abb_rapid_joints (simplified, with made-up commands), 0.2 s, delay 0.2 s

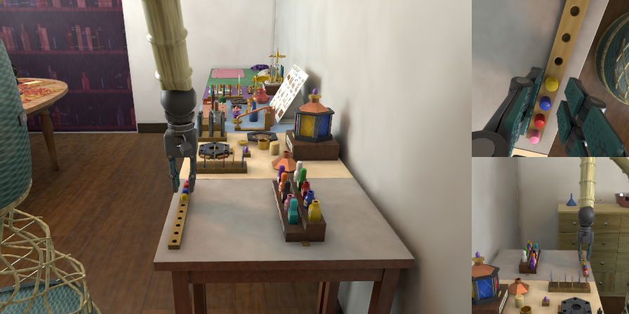R joints 136 7 23 126 -57 -24 -5, 562 -78 65, 0 0 -100, -95 30 0, 29. Torso joints 461. Camera 431 -911 494, 29 87 -39, 95 -32 0
MoveAbsJ [136.2,6.5,23.1,126.2,-56.9,-24.1,-5.0], v10, fine, tool0;
g_MoveTo 29.2;
Set_torso [460.6];

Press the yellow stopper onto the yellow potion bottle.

MoveAbsJ [136.1,6.5,23.0,126.3,-56.9,-24.1,-5.0], v10, fine, tool0;
